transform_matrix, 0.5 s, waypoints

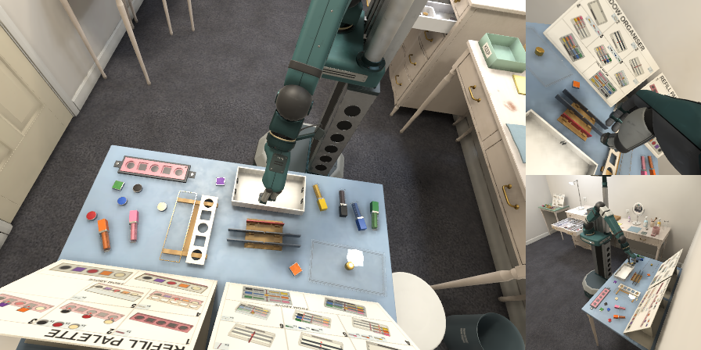R 166 634 970, 16 -1 -99, -3 100 -1, 14, tips 15 33 124, 21 61 126, 4 61 126. Base. Camera 173 935 1599, 2 -48 -88, -98 -19 9
matrix: -0.987 -0.033 0.157 0.166 -0.035 0.999 -0.005 0.634 -0.157 -0.011 -0.988 0.970; gripper: 0.014; thumb: 0.015 0.033 0.124; index: 0.021 0.061 0.126; middle: 0.004 0.061 0.126
base: 0.000 0.000 0.000

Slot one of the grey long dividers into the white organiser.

matrix: -0.982 -0.101 0.161 0.137 -0.100 0.995 0.015 0.731 -0.162 -0.001 -0.987 0.938; thumb: 0.015 0.032 0.125; middle: 0.004 0.062 0.126
